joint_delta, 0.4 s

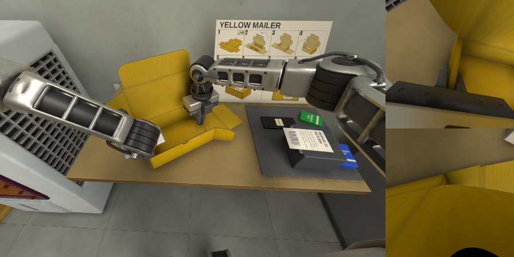R joints 80 19 -95 73 -97 78 -149, 509 -78 16, 1 0 -100, 41 -91 0, 2. L joints 98 20 -128 118 -129 77 -45, 417 123 19, 50 24 -84, 42 -91 -1, 13. Torso joints 460. Base. Head -6 50. Camera 112 -9 449, 64 -7 -76, -11 -99 0

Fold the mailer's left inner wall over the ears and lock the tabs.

R487497492491496491495498 L472479469482457518530500 T497 B500500500 E500500
